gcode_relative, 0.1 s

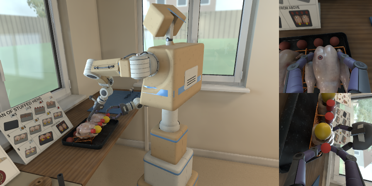R 438 102 91, 59 77 -24, 18 16 97, 19, tips 0 -17 145, 0 18 145. L 513 186 93, 53 17 -83, 31 -95 1, 61, tips 0 40 145, 0 -38 146. Base. Camera -462 961 659, 55 -77 -32, -82 -58 -3

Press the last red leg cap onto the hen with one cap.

T1 G91 G1 X0.0 Y0.0 Z0.0 A0.0 B0.0 C0.0 S4.1
T2 G91 G1 X0.0 Y0.0 Z0.0 A0.0 B0.0 C0.0 S46.5
